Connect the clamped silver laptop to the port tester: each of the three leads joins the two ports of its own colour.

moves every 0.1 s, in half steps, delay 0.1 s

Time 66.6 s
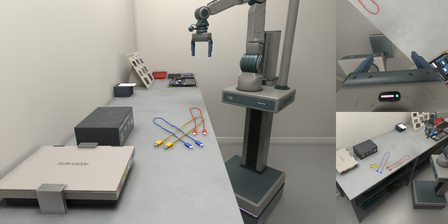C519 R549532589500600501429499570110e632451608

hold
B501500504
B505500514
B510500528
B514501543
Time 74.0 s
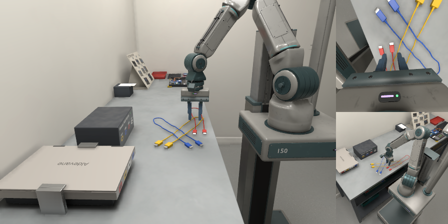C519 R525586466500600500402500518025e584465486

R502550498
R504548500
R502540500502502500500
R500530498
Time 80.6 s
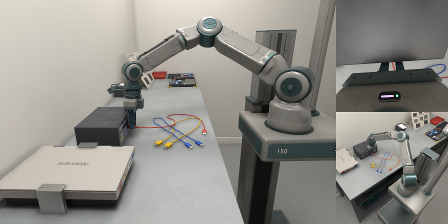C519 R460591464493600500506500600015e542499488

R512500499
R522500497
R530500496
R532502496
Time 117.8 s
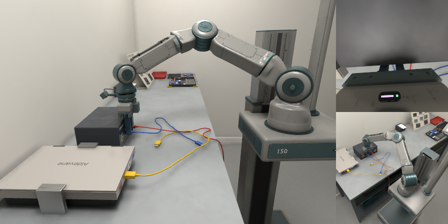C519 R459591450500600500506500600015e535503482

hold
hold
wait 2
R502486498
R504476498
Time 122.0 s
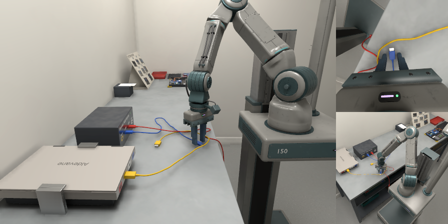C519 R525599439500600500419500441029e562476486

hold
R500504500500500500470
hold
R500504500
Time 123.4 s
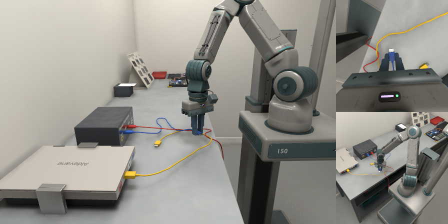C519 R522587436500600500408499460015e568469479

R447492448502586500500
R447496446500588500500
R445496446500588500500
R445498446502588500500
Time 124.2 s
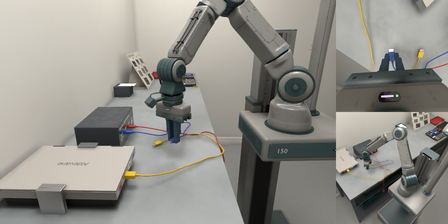C519 R500584414501600500432500573015e551473462

R447498446500588500500e453540481
R449504455500578500500e455540481
R450512463500562500500e457546485
R455524479500538500500e462546492
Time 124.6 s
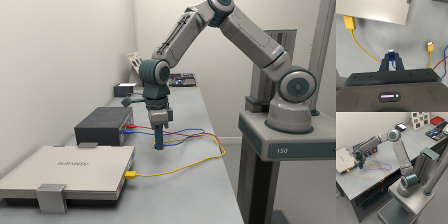C519 R488584403501600500489500599015e541482457

R462532496500516502500e468538494
R472524500
R480510501
R488502501
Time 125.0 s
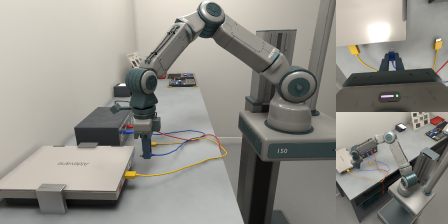C519 R480589400501600500507500600016e534490456

hold
hold
hold
hold
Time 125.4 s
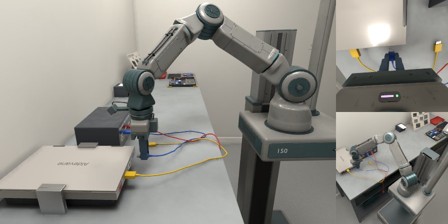C519 R478590400500600500507500600015e533491456

hold
hold
hold
hold
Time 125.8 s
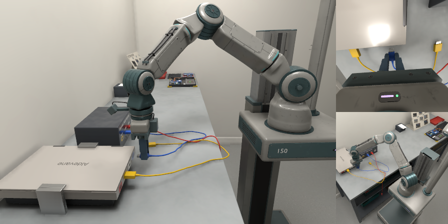C519 R478590400500600500507500600015e533491456

hold
hold
hold
hold
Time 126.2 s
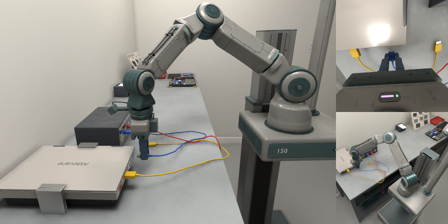C519 R478590400500600500507500600015e533491456

hold
hold
hold
hold
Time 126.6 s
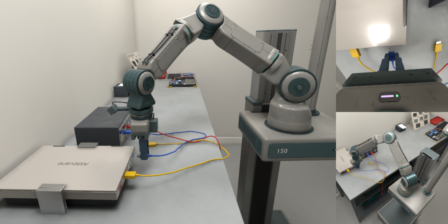C519 R478590400500600500507500600015e533491456

hold
hold
hold
hold
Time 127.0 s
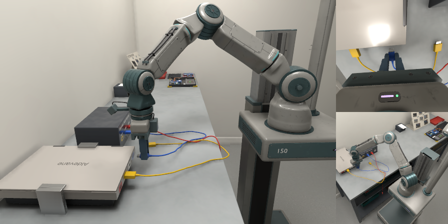C519 R478590400500600500507500600015e533491456

hold
R496500502
R492498501
R488498501
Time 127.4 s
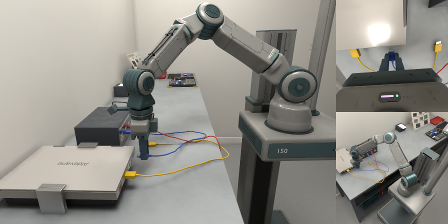C519 R478590400500600500507500600015e533491456

R486500501e490518505
R484500501e487524509
R480500503e488522507
R474498502500500500500
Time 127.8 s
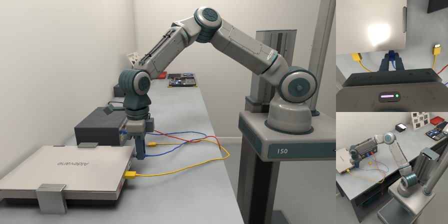C519 R475590401501600500507500600015e532494457

R464500502
R466500502
hold
R486500501
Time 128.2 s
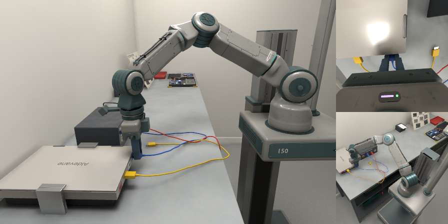C519 R473590401504600500506499600015e529498456

R496500500
R500500500
R504498500
hold
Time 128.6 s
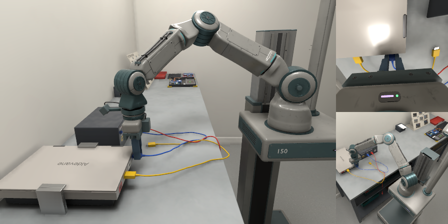C519 R473590401501600500507500600015e530496457

R504498500
hold
hold
hold
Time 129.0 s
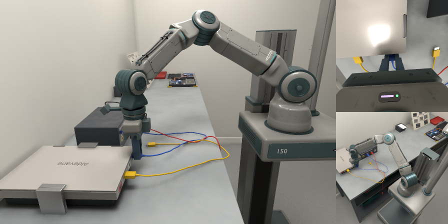C519 R473590401500600500507500600015e531496457

hold
R504498500500500500511
hold
hold
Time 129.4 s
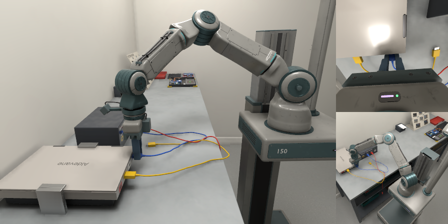C519 R473590401500600500506500600026e531496457

hold
hold
hold
hold
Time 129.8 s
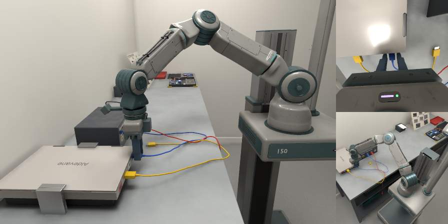C519 R474590401500600500506500600026e531496457

hold
hold
R502488500
R508476503500500500507
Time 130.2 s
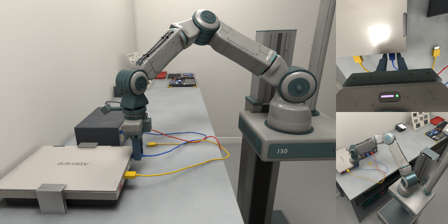C519 R474590400500600500506500600026e531496457

R521464517502498500500
R530460538502496500500
R525474572500492500500
R517492603498488500500
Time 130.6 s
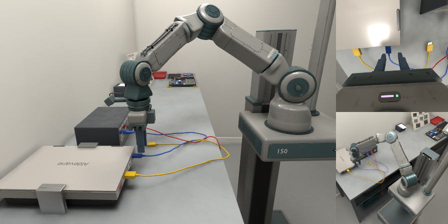C519 R477583404500600501505499600033e535490461

R512502617500488500500
R511504611500488500500
R508508591500490500500
R505514572500492500500
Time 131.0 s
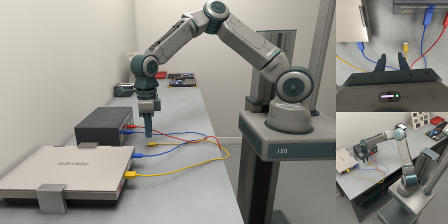C519 R480582428500600500496500600033e544486476

R503518542
R503520518500498500500
R500514506
R500506502
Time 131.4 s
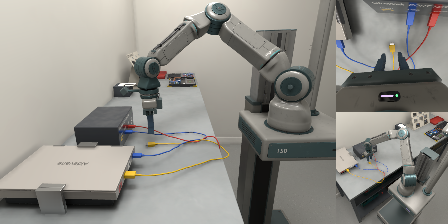C519 R481586438500600500492500600033e547488483

hold
hold
R500500500
hold
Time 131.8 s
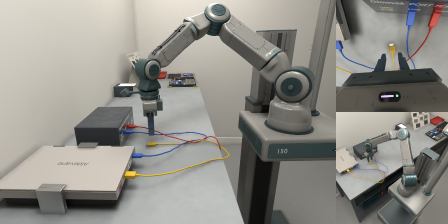C519 R481587439500600500492500600033e546488483

R500502500
R500510500
R500520500500498500500
R498534500
R498544500500498500500
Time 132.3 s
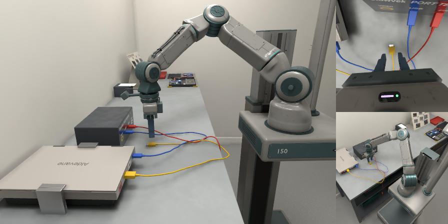C519 R481590439500600500491500600033e546489483

R498544500
R500536500500498500500
R500528500
R502522500
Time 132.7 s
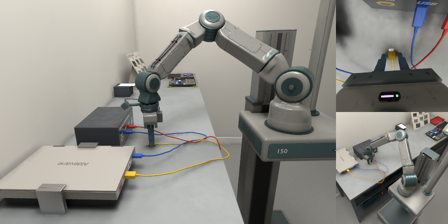C519 R481599439500600500490500599033e542494483

R500512500
hold
hold
R500504500500500500466
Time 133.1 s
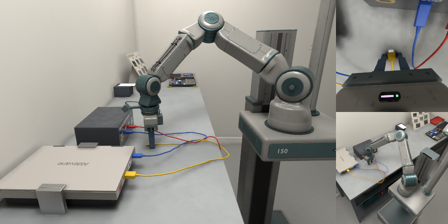C519 R481600439500600500490500599033e541495483

hold
hold
hold
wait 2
R500490496
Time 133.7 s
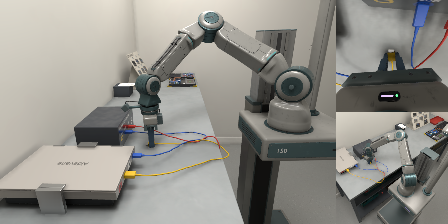C519 R481600439500600501490499599019e541495483

R498474496
R490446497500504500500
R478430495500510500500
R455446485500518500500
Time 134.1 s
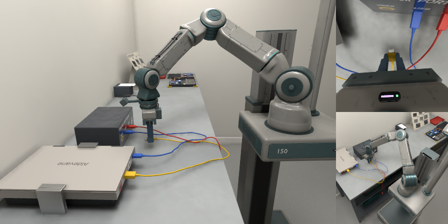C519 R479592438500600500492500600019e543492482

R435478480500524500500
R437512486500518500500
R450528497500508500500
R466524502
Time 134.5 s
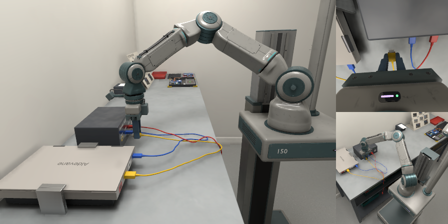C519 R467589435500600500505500600019e538495477

R478512503500500502500
R488502499
hold
R500500500
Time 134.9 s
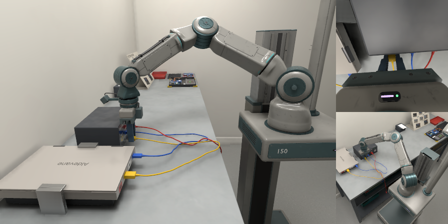C519 R463592435500600500506500600019e534500476

hold
hold
hold
hold
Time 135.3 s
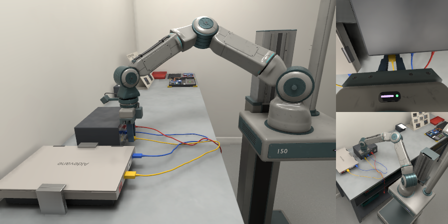C519 R463592436500600500506500600019e534500476

hold
hold
hold
hold
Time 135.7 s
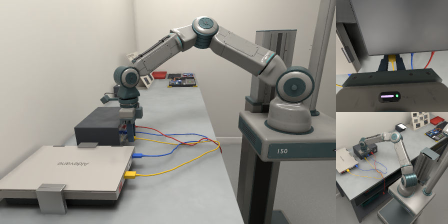C519 R463592436500600500506500600019e534500476

hold
hold
hold
hold
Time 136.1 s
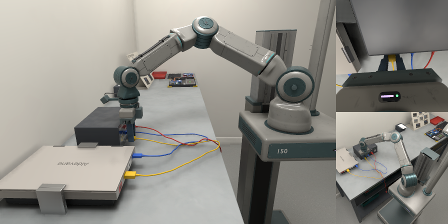C519 R463592436500600500506500600019e534500476

hold
hold
hold
hold
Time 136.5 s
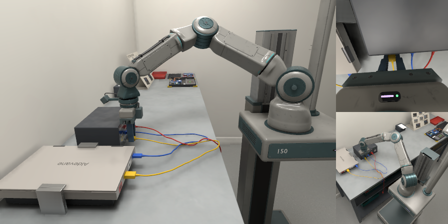C519 R463592436500600500506500600019e534500476

hold
hold
hold
hold
